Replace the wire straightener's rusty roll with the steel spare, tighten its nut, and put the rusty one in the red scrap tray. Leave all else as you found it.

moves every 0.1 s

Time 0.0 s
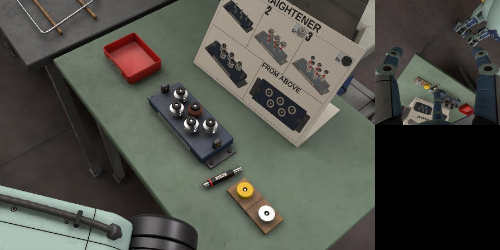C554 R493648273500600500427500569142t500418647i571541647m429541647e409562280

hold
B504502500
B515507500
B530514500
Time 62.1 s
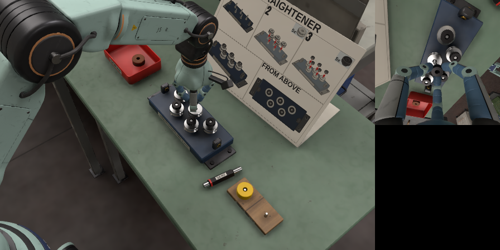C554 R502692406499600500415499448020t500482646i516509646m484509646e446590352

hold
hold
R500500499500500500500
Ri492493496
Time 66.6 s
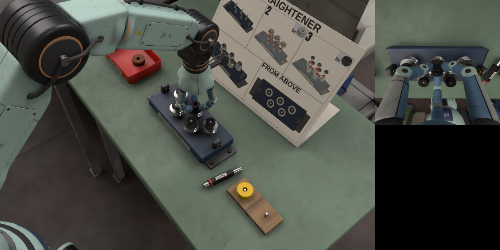C554 R502697406500600500504500400020t500482646i516508646m484509646e447592354

R500499501500556500500
R500500501500552500500
R500499501500533500500
hold
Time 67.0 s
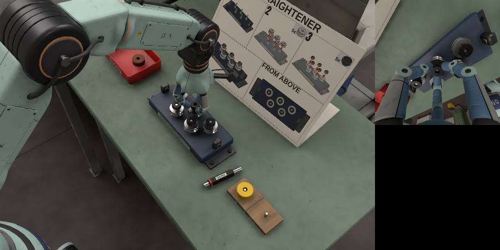C554 R502697407500600500446500416020t500482646i516508646m484508646e447592354

hold
hold
R500500501500503500500t500505498i495496497m504496498
R500499501500502500500t500501500i499500500m501500500
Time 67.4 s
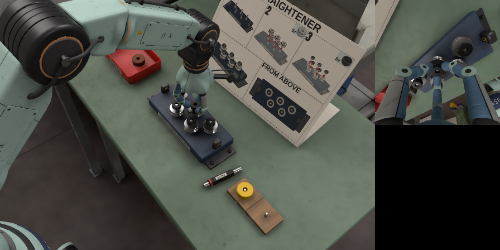C554 R502697407500600500445500417020t500482646i516508646m484509646e447592354

R500499500501481500500t500498500i502501500m498501500
R500498500501457500500t500496500i503501500m496501500
R500498500500446500500
R500499500500444500500m498501500
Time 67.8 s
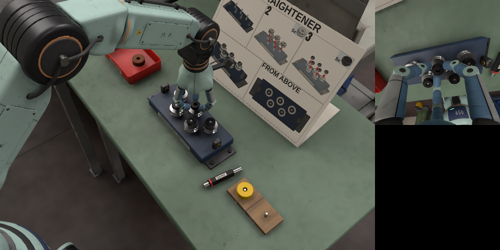C554 R502696407500600500493500400027t500478646i519510646m481510646e447592353

R500500500500445500500i501501500m498502500
R500500500500445500500t500499500i501502500
R500500500500444500500
R500500500500445500500
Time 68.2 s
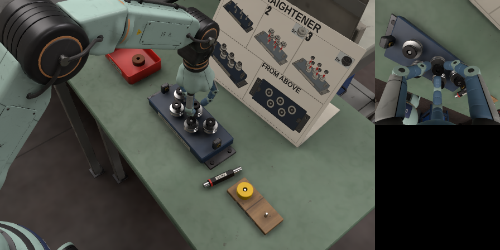C554 R502696407500600500576500435031t500477646i520511646m480512646e447592354

R500500500500445500500
R500500500501444500500
R500500500501445500500
R500500500500444500500
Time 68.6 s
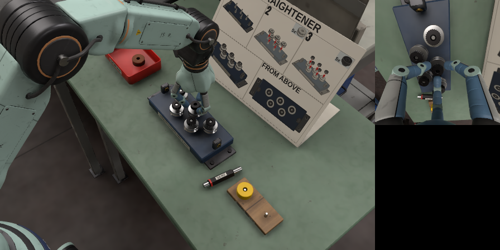C554 R502696407500600501599500513031t500477646i521512647m479512646e447592353

R500500500499444500500
R500500500500444500500
R500500500500445500500
R500500500500445500500
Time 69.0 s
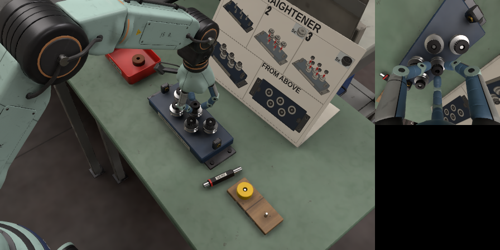C554 R502696407500600500557500582031t500477646i521512647m479512646e447592353

R500500500500445500500
R501500500500444500500
R500500500500444500500
R500500500500444500500
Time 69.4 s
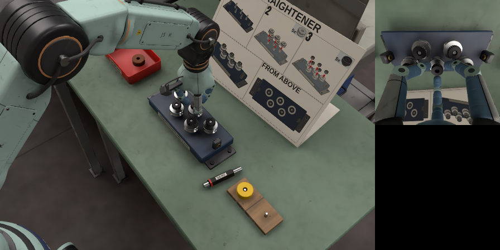C554 R502696407500600500477500597031t500477646i521512647m479512646e447592353

R500500500500444500500
R500500500500444500500
R500500500500445500500
R500500500500445499500t500504500i496498500m504498500
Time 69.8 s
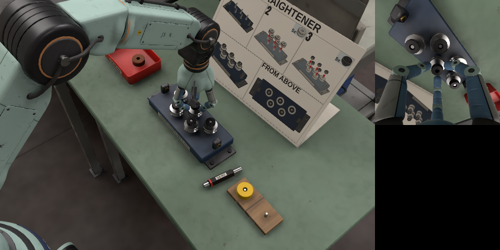C554 R502696407500600500413500549031t500477646i520512647m479512646e447592353

R500500500500444499500
R500500500500448500500i496498500
R500500500500467500500i496497500m504498500
R500500500500492500500t500499500i496497500m504498500
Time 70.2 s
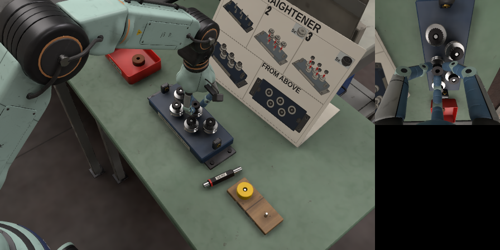C554 R502696407500600500400500490023t500480646i516510647m483509647e447592353

R500500500500521500500t500501500i498498499m502499499
R500500500500544500500t500505498i493496496m507496496
R500500500500554500500t500510496i487494493m511493493
R500500500500555500500t500510495i486494492m512492493
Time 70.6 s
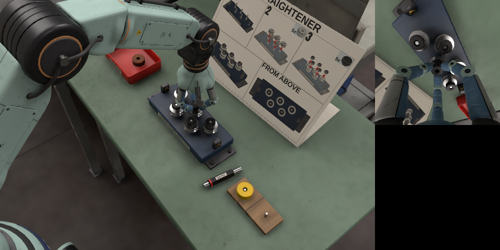C554 R502696407500600500409500542020t500481646i516508646m485509646e447592353

R500500500500556500500
R500500500500556500500t500509496i487495493
R500499500500556500500
R500499500500555500500
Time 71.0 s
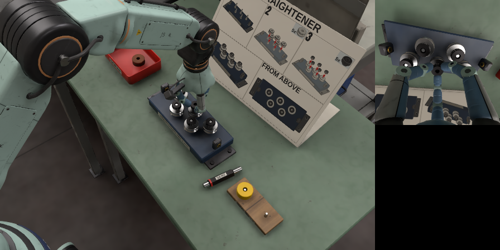C554 R502696407500600500480500598020t500481645i516508646m485509646e447592353

R500499500500555500500
R500499500500555500500
R500500500500556500500
R500500500500555500500
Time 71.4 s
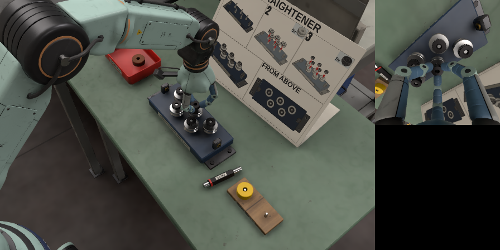C554 R503697407500600500559500581020t500481645i516508646m485509646e447592354

R500499500501555500500
R500499500501555500500
R500499500500555500500i487496494
R499500500500556500500
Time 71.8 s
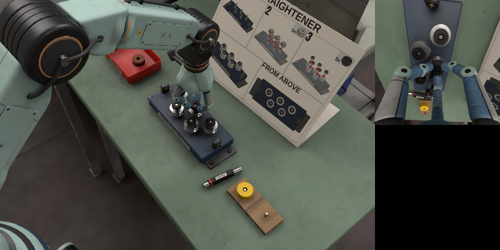C554 R503697407500600500599500512020t500481645i515508646m485509646e447592354

R499500500500555500500
R500499500500555500500
R500499500500555500500
R500500500500555500500
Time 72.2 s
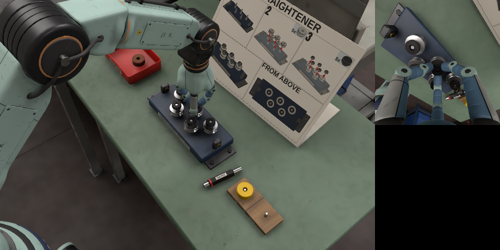C554 R502697407500600500575500434020t500482645i515508646m485509646e447592354

R500500500500555500500
R500499500500555500500
R500499500500555500500
R500500500500555500500
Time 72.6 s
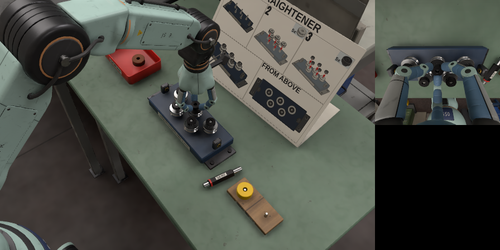C554 R503697407500600500503500400020t500482645i515508646m485509646e447592354

R499500500500555500500
R499499500500551500500
R500499500500531500500
R500499500500511500500
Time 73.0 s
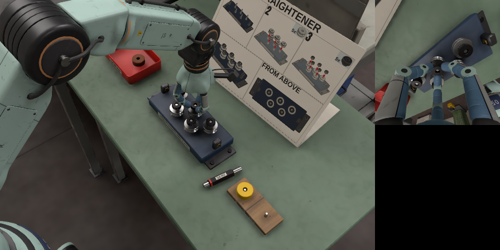C554 R503697407500600500448500415020t500482645i515508646m485509646e447592353

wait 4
R499499500
hold
hold
R499499500500503500500t500505498i493498497m506496497
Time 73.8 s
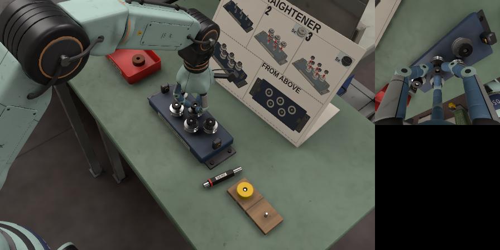C554 R502697407500600500446500416020t500482645i515508646m485509646e447592353

R499499500500502500500t500500499i499500500m501500500
R499499500500481500500t500498500i502501500m498501500
R500499500500458500500t500497500i502502500m497501500
R500499500500446500500
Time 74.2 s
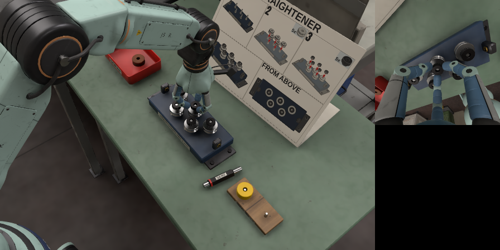C554 R502696407500600500472500404024t500479645i518510647m483510646e447592353

R500500500500445500500t500499500m499501500
R500500500500445500500i500499499
R500500500500444500500i502500500m499501500
R500500500500444500500t500499500i502501500m498501500
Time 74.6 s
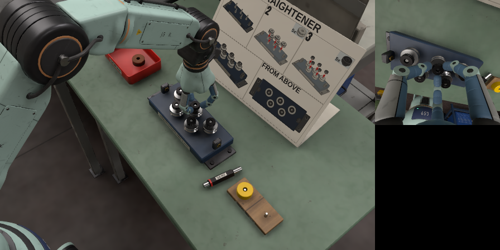C554 R502696407500600500553500415027t500478646i519511646m482511646e447592354

R500500500501445500500
R500500500501445500500
R501500500500444500500t500499501
R500500500500444500500
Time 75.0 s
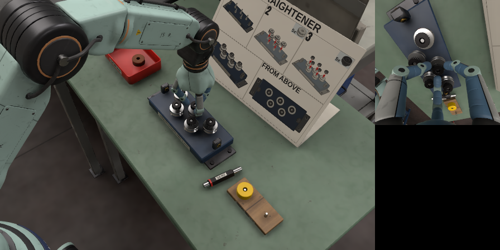C554 R502696407500600500596500472030t500477646i520511646m480511646e447592353

R500500500500445500500t500499501m499500501
R500500500500445500500
R500500500500444500500
R500500500500445500500
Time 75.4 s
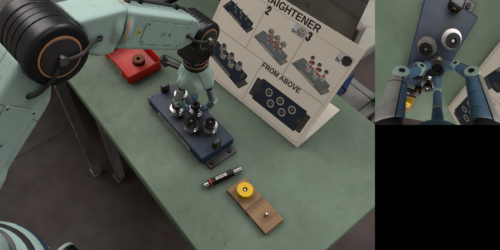C554 R502696407500600500579500561031t500476647i520511646m479512647e447592353

R500500500500444500500
R500500500500444500500
R500500500500445500500
R500500500500445500500
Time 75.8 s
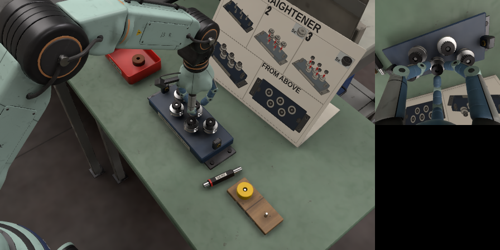C554 R502696407500600500508500600031t500476647i520511646m479512647e447592353

R500500500500445500500
R500500500500444500500
R500500500500444499500
R500500500500445499500
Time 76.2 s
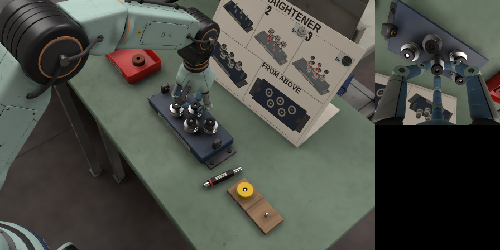C554 R502696407500600500431500572031t500476647i520511646m479512647e447592353

R500500500500445500500t500505500i496498500m505498500
R500500500500445500500
R500500500500449500500t500505500m505497500
R500500500500467500500t500505500i496498500m505497500
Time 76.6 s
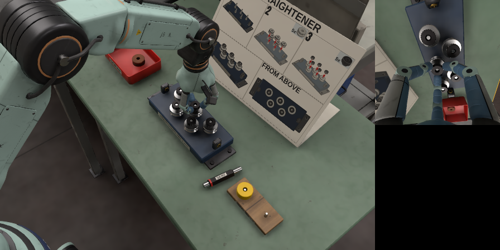C554 R502696407500600500400500501023t500480647i517510646m483510647e447592353

R500500500500492500500t500502499i498499499m503498499
R500500500500521500500t500506497i494496497m507496496
R499501500500543500500t500508496i491494495m511494494
R500501500500553500500t500509496i490495495
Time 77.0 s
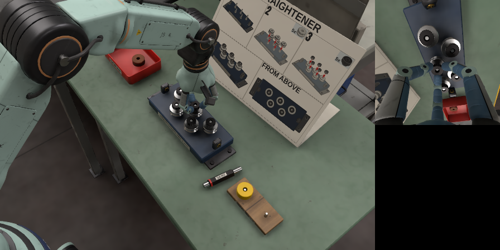C554 R502696407500600500403500523020t500481647i517508646m485509647e447592353

R500500500500555500500t500509496i489495495m510493494
R500500500500555500500t500510495i487495494m512492493
R500500500500555500500t500510495m512491493
R500500500500556500500
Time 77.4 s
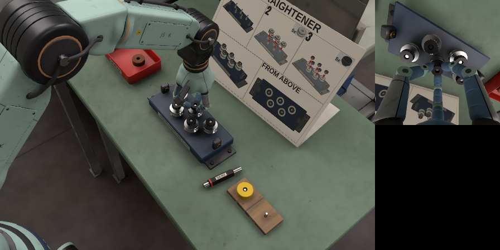C554 R502697407500600500451500587020t500482646i516508646m485509646e447592353

R500499500500555500500
R500499500500555500500
R500500500500555500500
R499500500500555500500
